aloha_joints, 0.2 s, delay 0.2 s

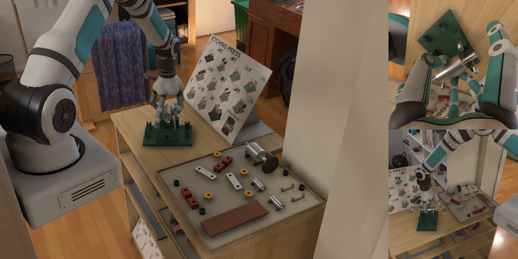R joints -29 51 87 0 42 69, 581 294 108, -1 0 -100, 77 -64 0, 27, tips 0 -29 149, 93 -30 143, 9 16 143, -8 16 143, -111 -36 130. Torso joints 742. Base. Camera -127 -704 842, 53 64 -55, 77 -64 -1
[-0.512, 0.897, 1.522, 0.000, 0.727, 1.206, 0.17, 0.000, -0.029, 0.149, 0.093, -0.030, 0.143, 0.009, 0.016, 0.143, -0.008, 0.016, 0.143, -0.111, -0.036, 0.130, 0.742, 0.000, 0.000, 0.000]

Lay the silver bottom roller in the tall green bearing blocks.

[-0.511, 0.939, 1.511, 0.004, 0.690, 1.202, 0.08, 0.000, -0.006, 0.138, 0.093, -0.030, 0.143, 0.005, 0.004, 0.136, -0.005, 0.004, 0.136, -0.111, -0.036, 0.129, 0.742, 0.000, 0.000, 0.000]
